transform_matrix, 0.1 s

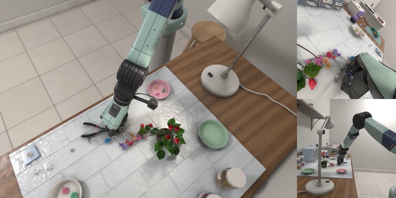R 442 -590 -4, 0 0 -100, 30 -95 0, 1, tips 17 35 106, 18 58 108, 6 43 74, -10 40 66, -21 39 60. Camera 660 -637 606, -37 31 -88, 59 81 4
matrix: 0.954 0.300 0.003 0.442 0.300 -0.954 -0.003 -0.590 0.002 0.004 -1.000 -0.004; gripper: 0.001; thumb: 0.017 0.035 0.106; index: 0.018 0.058 0.108; middle: 0.006 0.043 0.074; ring: -0.010 0.040 0.066; little: -0.021 0.039 0.060

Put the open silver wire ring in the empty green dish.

matrix: 0.928 0.374 0.003 0.441 0.374 -0.928 -0.002 -0.590 0.002 0.004 -1.000 -0.003; gripper: 0.002; thumb: 0.018 0.035 0.106; index: 0.017 0.060 0.109
